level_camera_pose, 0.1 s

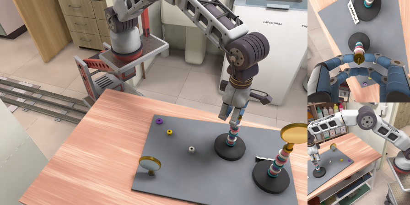R 212 584 486, 2 100 0, -58 1 -81, 16, tips 18 -15 130, 18 17 129, -18 5 129, -18 -5 129. Base. Camera 1607, -5 71 70, 100 7 0
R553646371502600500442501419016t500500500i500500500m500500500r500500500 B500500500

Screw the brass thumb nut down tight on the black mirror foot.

R553646372502600500437501422002t500518489i500472483m500475480r500525480
